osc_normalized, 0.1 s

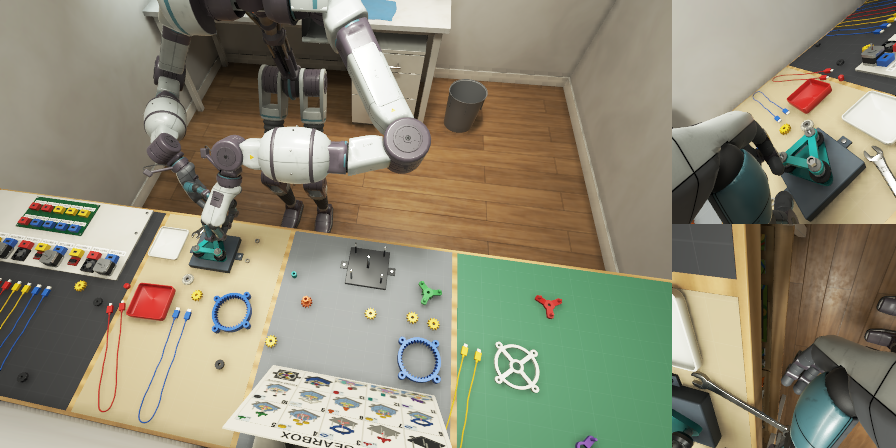R 476 -137 2, 46 89 -6, -3 -5 -100, 84, tips 21 6 153, 30 110 154, 6 110 155. L 611 -13 98, -1 -1 -100, -98 22 1, 12, tips 24 -35 133, 26 -80 136, 9 -55 90. Base. Camera 1069 439 984, -51 -13 -85, -18 98 -4

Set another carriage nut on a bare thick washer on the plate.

[0.000, 0.000, 0.000, 0.000, 0.000, 0.000, -0.42, 0.000, 0.000, 0.000, 0.000, 0.000, 0.000, 0.000, 0.000, 0.000, -0.031, 0.106, -0.044, 0.002, -0.005, 0.024, 0.81, 0.000, 0.000, 0.000, 0.000, 0.000, 0.000, 0.000, 0.000, 0.000, 0.000, 0.000, 0.000]
